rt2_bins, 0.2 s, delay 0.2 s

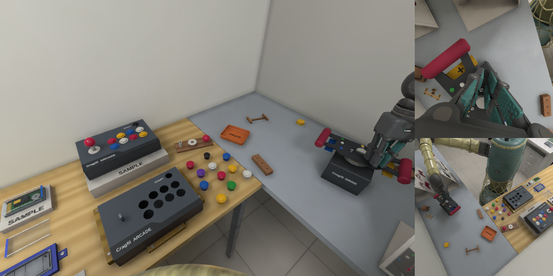R 681 -335 155, -11 -3 -99, -26 97 0, 13. Base. Camera 130 28 575, 71 26 -65, 34 -94 0

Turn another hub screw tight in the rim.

0 134 124 128 128 128 207 226 128 128 128
